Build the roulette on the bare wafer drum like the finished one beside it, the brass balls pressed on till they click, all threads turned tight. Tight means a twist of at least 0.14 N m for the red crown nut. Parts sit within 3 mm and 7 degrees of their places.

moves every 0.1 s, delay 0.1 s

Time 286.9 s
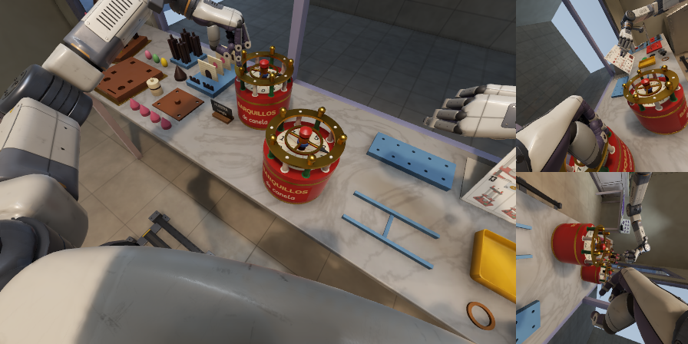C557 R590568330507565576400500509019t515523624i516571626m507544574r490540566l478539560e639548219 L487568384529595491404529499000t521456580i518455624m506456574r490460567l478461560e404558331

hold
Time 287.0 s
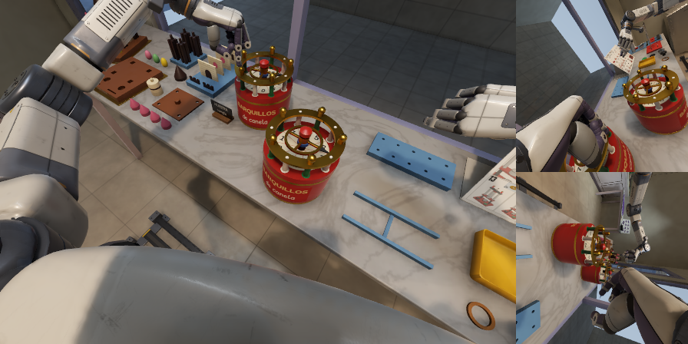C557 R590568330507565576400500509019t515523624i516571626m507544574r490540566l478539560e639548219 L487568384529595491404529499000t521456580i518455624m506456574r490460567l478461560e404558331

done
